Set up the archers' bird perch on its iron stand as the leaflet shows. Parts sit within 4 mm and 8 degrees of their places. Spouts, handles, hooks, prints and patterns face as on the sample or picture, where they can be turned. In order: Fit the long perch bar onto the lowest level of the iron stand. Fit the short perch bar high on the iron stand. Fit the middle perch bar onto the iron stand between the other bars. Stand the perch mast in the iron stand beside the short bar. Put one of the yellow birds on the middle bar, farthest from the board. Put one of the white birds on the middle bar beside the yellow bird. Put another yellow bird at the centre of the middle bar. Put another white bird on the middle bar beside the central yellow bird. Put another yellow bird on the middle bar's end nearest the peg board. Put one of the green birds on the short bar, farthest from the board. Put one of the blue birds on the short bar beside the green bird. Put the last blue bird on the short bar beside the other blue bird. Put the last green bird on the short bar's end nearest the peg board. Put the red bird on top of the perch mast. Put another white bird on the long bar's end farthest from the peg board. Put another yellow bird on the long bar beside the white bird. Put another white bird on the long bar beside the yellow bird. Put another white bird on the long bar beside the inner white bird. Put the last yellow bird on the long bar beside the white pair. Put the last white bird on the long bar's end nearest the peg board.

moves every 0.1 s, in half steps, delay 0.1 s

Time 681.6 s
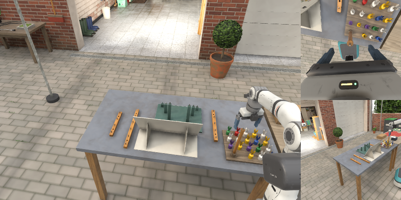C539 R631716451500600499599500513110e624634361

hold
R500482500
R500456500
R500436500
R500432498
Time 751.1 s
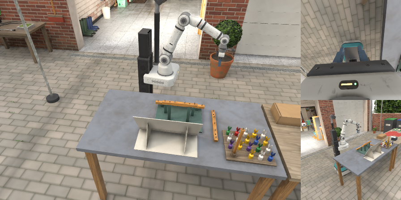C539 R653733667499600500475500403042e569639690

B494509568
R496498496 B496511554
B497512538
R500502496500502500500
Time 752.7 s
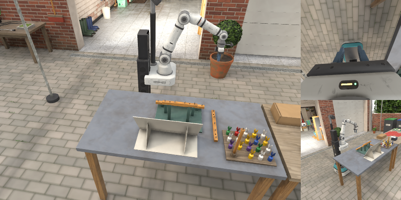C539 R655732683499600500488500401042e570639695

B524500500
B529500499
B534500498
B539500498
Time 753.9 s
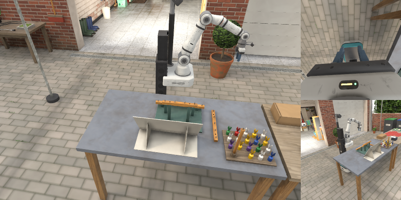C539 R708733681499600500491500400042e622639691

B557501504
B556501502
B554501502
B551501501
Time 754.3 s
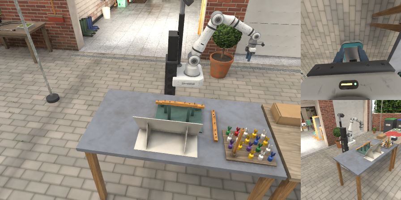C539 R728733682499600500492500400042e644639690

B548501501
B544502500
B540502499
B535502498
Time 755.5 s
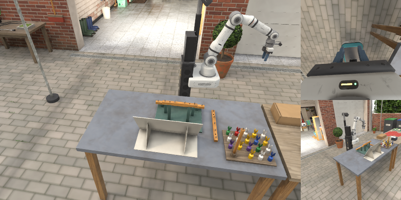C539 R760733682499600500494500400042e674639688

hold
hold
hold
B500500499
B501500496
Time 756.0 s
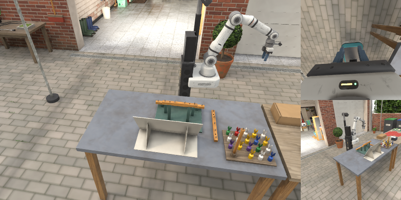C539 R760733682499600500494500400042e674639688

B502500490
B504500481
R500500498 B505500471
B507499460
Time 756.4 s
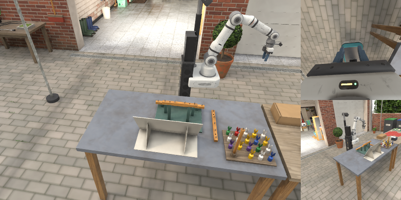C539 R761732680499600500493500400042e675639687

B508499450
R500500498 B509498441
B510498433
B512497424
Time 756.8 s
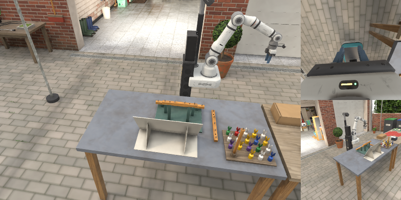C539 R763733665499600500482500402042e678639682

R500500498 B514496416
B515495408
B516494403
R500500498 B516492399
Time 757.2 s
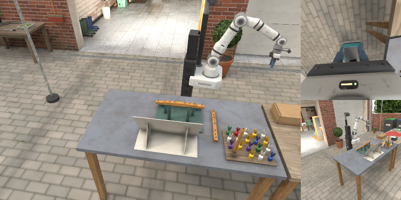C539 R762732644499600500467500405042e682639673

B517490396
B518488396
B518487397
B518485397
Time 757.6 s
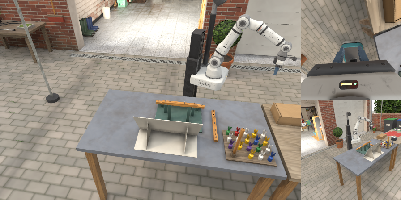C539 R754733612499600500445500416042e683639659

R498500500 B520481400
B522479400
B522478399
B523475401
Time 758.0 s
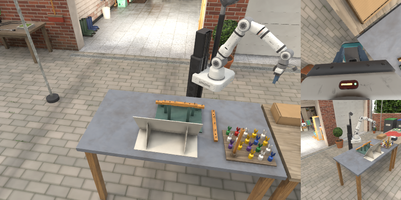C539 R734733578499600501423500436042e681639646

B524473403
B521474400
B522471405
B522467411
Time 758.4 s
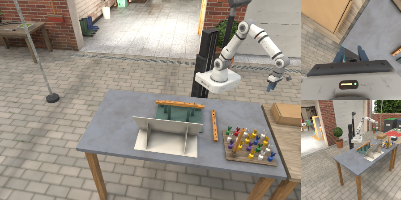C539 R714732555499600500411500455042e676639631

B519468410
B518465414
B518461423
R498502496 B515461421
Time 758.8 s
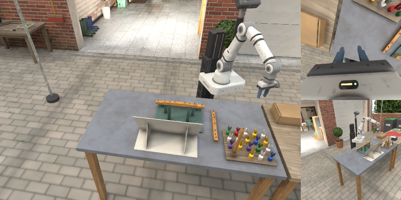C539 R685733533500600501402500480042e670639619

B514459427
B514456437
B511456441
B510454447
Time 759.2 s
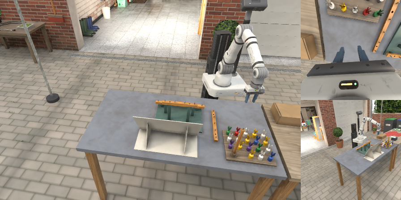C539 R661732524500600501400500500042e662639610

B509451455
B507451459
B505450466
R502500500 B503449474
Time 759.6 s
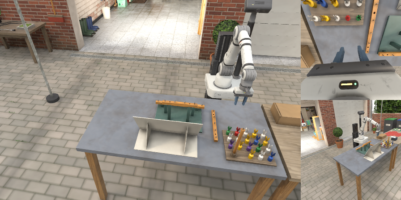C539 R643733519500600501401500513042e656639605

B501448482
B501447487
B500500502
B500498516
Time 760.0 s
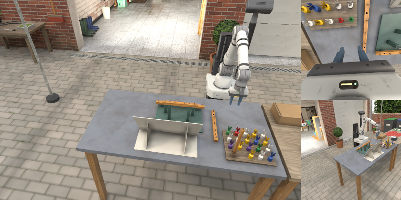C539 R640733520500600501401500516042e655639605

B499496524
hold
hold
hold
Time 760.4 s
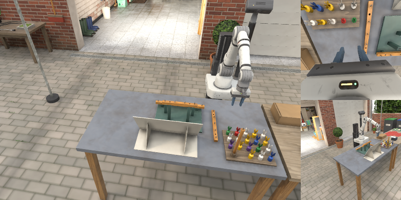C539 R644733519500600501401500512042e656639604

hold
hold
hold
hold
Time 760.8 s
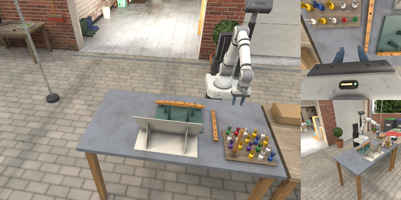C539 R644733520500600501401500512042e657639605

hold
hold
B500500500
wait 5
B500500502
B499500505
B498500509
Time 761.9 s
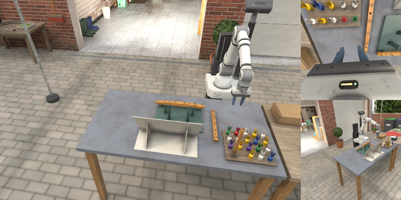C539 R645733520500600501401500512042e657639605

B498500511
B500500500
R490510500
R474526501500502500500
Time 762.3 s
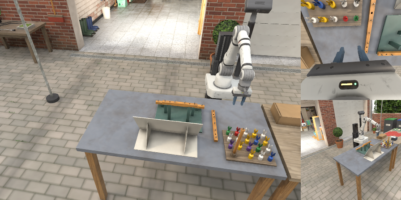C539 R646733520500600501401500511042e657639605

R450550506500504500500
R432568506500504500500
R422584507500504500500
R420586507500504500500
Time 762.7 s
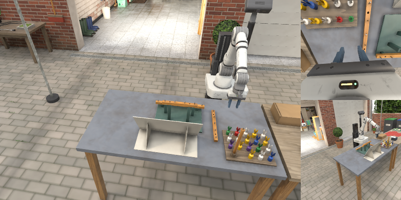C539 R635743521500600501401500513042e652641600

R422586509500504500500
R424586506500504500500
R440578506498504500500
R460568505
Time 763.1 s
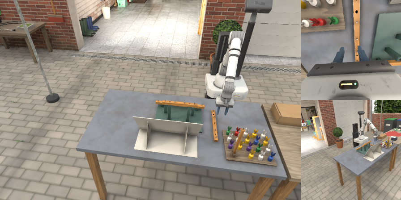C539 R620761522501600501401501516042e644647592

R482546503
R492528500
R500512500
hold
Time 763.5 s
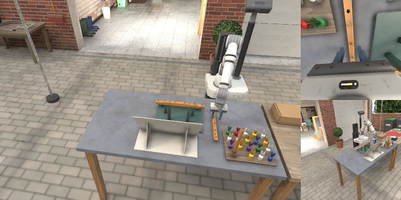C539 R616770523501600501401501516042e641649589

hold
hold
R500522500
R500546500
